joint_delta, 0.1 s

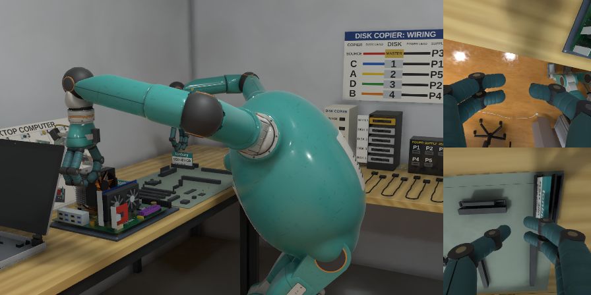R joints 109 105 -82 105 -76 85 -48, 453 -445 102, -1 -1 -100, -31 -95 1, 16, tips 0 -17 145, 12 16 147, -12 16 147. L joints 138 111 -98 99 -74 100 -83, 425 486 195, 0 0 -100, -15 -99 0, 27, tips 0 23 129, 12 -21 130, -12 -22 130. Torso joints 378. Base. Camera -87 1540 500, 17 -97 -19, -98 -18 -1

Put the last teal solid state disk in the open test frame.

R479531500462506496428499t500500500i500499500m500499500 L500500500500500500500501t500500500i500500500m500500500 B500500500
